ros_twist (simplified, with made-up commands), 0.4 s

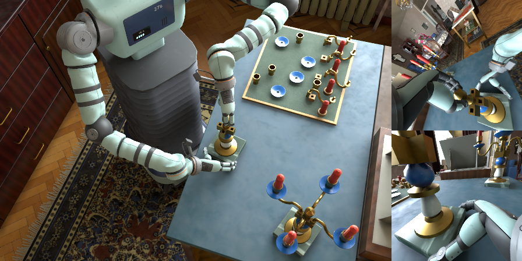R 503 -14 14, -35 68 -64, 89 45 -1, 81, tips 21 -24 96, 19 97 99, 7 97 102. L 481 26 217, -1 1 -100, -94 34 1, 21, tips 13 -23 105, 20 -57 105, 6 -57 106. Base. Camera 986 -366 1258, -44 24 -87, 57 82 -6

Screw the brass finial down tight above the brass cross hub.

right_twist: {linear: {x: 0.000, y: 0.000, z: 0.000}, angular: {x: 0.00, y: 0.00, z: 0.00}}
right_gripper: {position: 0.081}
right_thumb: {thumb_x: 0.000, thumb_y: 0.000, thumb_z: 0.000}
right_index: {index_x: 0.000, index_y: 0.000, index_z: 0.000}
right_middle: {middle_x: 0.000, middle_y: 0.000, middle_z: 0.000}
left_twist: {linear: {x: 0.001, y: 0.001, z: -0.001}, angular: {x: 0.01, y: -0.01, z: -1.96}}
left_gripper: {position: 0.006}
left_thumb: {thumb_x: 0.000, thumb_y: 0.000, thumb_z: 0.000}
left_index: {index_x: 0.000, index_y: 0.000, index_z: 0.000}
left_middle: {middle_x: 0.000, middle_y: 0.000, middle_z: 0.000}
cmd_vel: {linear: {x: 0.000, y: 0.000}, angular: {z: 0.000}}
